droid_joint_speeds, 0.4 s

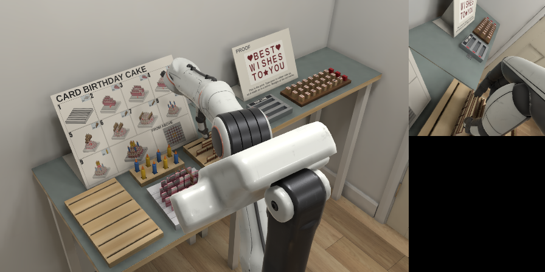R joints 17 29 79 -61 76 66, 666 -312 94, 0 0 -100, 2 -100 0, 28, tips 21 33 177, 22 103 178, 8 61 105, -14 57 94, -31 55 84. Torso joints 349. Base. Camera -234 387 973, 63 -46 -62, -59 -81 0

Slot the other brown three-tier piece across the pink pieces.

[0.00, -0.01, -0.01, 0.00, 0.01, -0.02, 0.92, 0.002, 0.020, -0.004, 0.002, -0.019, -0.004, 0.003, -0.001, -0.013, 0.000, 0.000, -0.010, 0.002, 0.004, -0.008, 0.000, 0.000, 0.000, 0.000]
